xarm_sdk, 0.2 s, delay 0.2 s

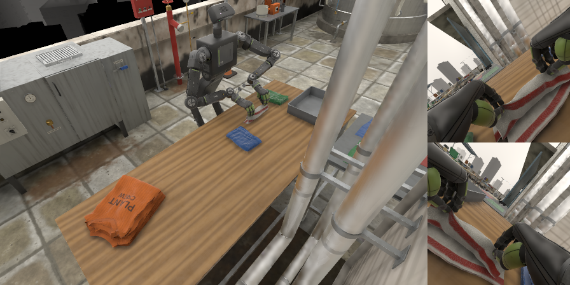R 442 -83 60, 42 11 -90, 89 16 43, 1, tips 17 44 122, 19 60 126, 4 60 126, -12 52 122, -27 53 109. L 437 74 66, 43 -13 -89, -88 15 -44, 0, tips 16 -45 121, 21 -61 127, 4 -58 125, -12 -52 122, -28 -54 110. Base. Camera 1288 -1254 1113, -54 49 -68, 70 71 -4
right.set_servo_cartesian([441.6, -83.1, 59.7, 154.4, -1.4, 101.0])
right.set_gripper_position(10)
right.move_thumb(17.2, 43.8, 121.8)
right.move_index(19.4, 60.4, 126.4)
right.move_middle(4.2, 59.5, 126.4)
right.move_ring(-12.1, 51.5, 121.7)
right.move_little(-27.3, 53.0, 108.9)
left.set_servo_cartesian([436.6, 73.8, 65.5, -153.6, -2.8, -100.7])
left.set_gripper_position(0)
left.move_thumb(16.4, -44.6, 121.5)
left.move_index(20.6, -60.7, 126.5)
left.move_middle(4.2, -57.7, 124.9)
left.move_ring(-12.4, -51.8, 122.0)
left.move_little(-27.9, -53.8, 109.6)
base.move(0.0, 0.0, 0.0)

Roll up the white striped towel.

right.set_servo_cartesian([421.3, -82.8, 51.3, 146.2, 0.2, 101.2])
right.set_gripper_position(0)
right.move_thumb(19.3, 66.7, 110.1)
right.move_index(19.6, 39.8, 118.2)
right.move_middle(4.0, 48.8, 121.6)
right.move_ring(-12.0, 51.2, 121.6)
right.move_little(-27.1, 53.4, 108.9)
left.set_servo_cartesian([416.3, 73.1, 58.7, -145.5, -1.3, -101.0])
left.move_thumb(18.7, -65.8, 110.6)
left.move_index(20.2, -40.7, 118.6)
left.move_middle(4.2, -50.3, 121.7)
left.move_ring(-12.4, -51.7, 122.0)
base.move(0.0, 0.1, 0.0)
